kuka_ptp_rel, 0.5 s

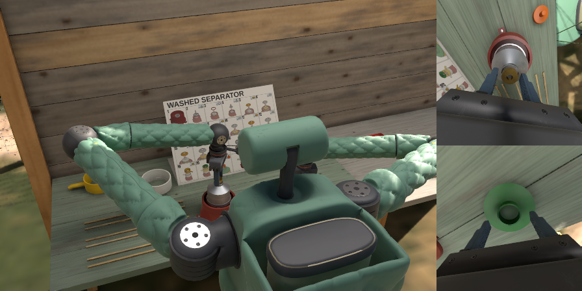R joints 85 74 -100 130 -101 80 -106, 561 -364 72, 1 0 -100, -30 -95 -1, 84. L joints 104 31 -104 121 95 -78 -34, 609 -1 189, 1 0 -100, -84 54 -1, 46. Torso joints 629. Base. Camera -657 407 1199, 80 -26 -54, -32 -95 -2

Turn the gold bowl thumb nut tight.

R: PTP_REL {A1 -0.06, A2 -0.03, A3 -0.05, A4 -0.03, A5 -0.08, A6 -0.08, A7 0.01}
L: PTP_REL {A1 1.50, A2 -0.39, A3 -1.77, A4 -0.11, A5 1.05, A6 1.45, A7 56.37}
SET_torso({t1 1.0})
